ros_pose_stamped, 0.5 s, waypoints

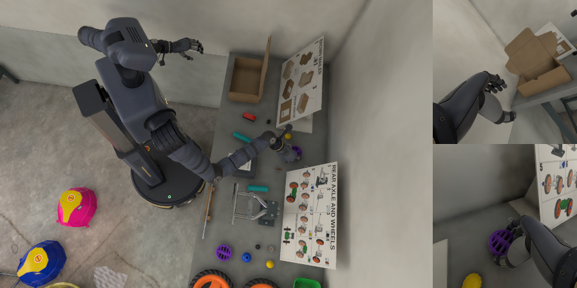R 618 -415 15, 56 6 -83, 10 -99 0, 39, tips 15 9 124, 15 84 126, 6 43 65, -9 41 58, -21 40 53. L 408 271 155, 60 -23 -77, -71 28 -64, 60, tips 15 -9 125, 21 -84 125, 4 -84 125, -12 -85 122, -28 -87 109. Base. Camera 40 -637 1386, 17 31 -94, 88 -48 0
right_pose: {position: {x: 0.6183, y: -0.4146, z: 0.0154}, orientation: {x: -0.955, y: -0.049, z: -0.293, w: 0.015}}
right_gripper: {position: 0.0393}
right_thumb: {thumb_x: 0.0154, thumb_y: 0.0095, thumb_z: 0.1245}
right_index: {index_x: 0.0151, index_y: 0.0843, index_z: 0.1255}
right_middle: {middle_x: 0.0064, middle_y: 0.0433, middle_z: 0.0650}
right_ring: {ring_x: -0.0094, ring_y: 0.0406, ring_z: 0.0577}
right_little: {little_x: -0.0212, little_y: 0.0403, little_z: 0.0528}
left_pose: {position: {x: 0.4082, y: 0.2713, z: 0.1550}, orientation: {x: -0.531, y: 0.775, z: -0.282, w: 0.195}}
left_gripper: {position: 0.0599}
left_thumb: {thumb_x: 0.0150, thumb_y: -0.0092, thumb_z: 0.1247}
left_index: {index_x: 0.0210, index_y: -0.0839, index_z: 0.1253}
left_middle: {middle_x: 0.0040, middle_y: -0.0845, middle_z: 0.1254}
left_ring: {ring_x: -0.0125, ring_y: -0.0853, ring_z: 0.1216}
left_little: {little_x: -0.0275, little_y: -0.0870, little_z: 0.1094}
base: {forward: 0.0000, left: 0.0000, turn_left: 0.000}

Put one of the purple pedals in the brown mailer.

right_pose: {position: {x: 0.6104, y: -0.4159, z: 0.0548}, orientation: {x: -0.955, y: -0.049, z: -0.294, w: 0.015}}
right_gripper: {position: 0.0247}
right_thumb: {thumb_x: 0.0155, thumb_y: 0.0236, thumb_z: 0.1234}
right_index: {index_x: 0.0162, index_y: 0.0719, index_z: 0.1244}
right_middle: {middle_x: 0.0063, middle_y: 0.0443, middle_z: 0.0632}
right_ring: {ring_x: -0.0104, ring_y: 0.0415, ring_z: 0.0569}
right_little: {little_x: -0.0213, little_y: 0.0416, little_z: 0.0507}
left_pose: {position: {x: 0.4081, y: 0.2713, z: 0.1551}, orientation: {x: -0.531, y: 0.775, z: -0.282, w: 0.195}}
left_gripper: {position: 0.0602}
left_thumb: {thumb_x: 0.0152, thumb_y: -0.0089, thumb_z: 0.1247}
left_index: {index_x: 0.0210, index_y: -0.0842, index_z: 0.1253}
left_middle: {middle_x: 0.0040, middle_y: -0.0850, middle_z: 0.1254}
left_ring: {ring_x: -0.0125, ring_y: -0.0852, ring_z: 0.1216}
